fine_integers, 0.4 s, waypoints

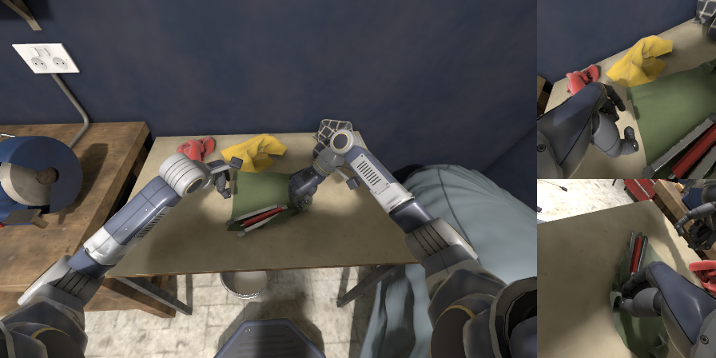R 493 -131 816, -1 -1 -100, -25 97 -1, 0, tips 16 42 125, 21 57 126, 4 48 126, -13 47 122, -28 49 109. L 519 94 883, 2 -26 -97, -100 -9 0, 17, tips 17 -24 106, 17 -70 108, 6 -43 74, -10 -40 66, -22 -39 60. Base. Head -3 50. Camera 111 -4 1402, 64 -3 -77, -5 -100 0
49340,-13101,81641,3952,-31101,110,0,1589,4171,12481,2133,5692,12605,424,4779,12619,-1261,4710,12197,-2803,4938,10928,51942,9432,88263,21750,-19934,2829,1736,1666,-2417,10638,1716,-6957,10750,616,-4348,7417,-961,-4004,6610,-2157,-3893,5991,0,0,0,-543,8716

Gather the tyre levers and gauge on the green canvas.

49221,-13232,82529,3956,-31093,119,0,1781,6480,11476,2033,4492,12105,424,4079,12219,-1260,4756,12194,-2791,5012,10927,51942,9407,88266,21752,-19938,2830,1738,1670,-2408,10640,1690,-6943,10691,614,-4352,7361,-964,-4008,6543,-2145,-3900,5989,19,0,0,-548,8715
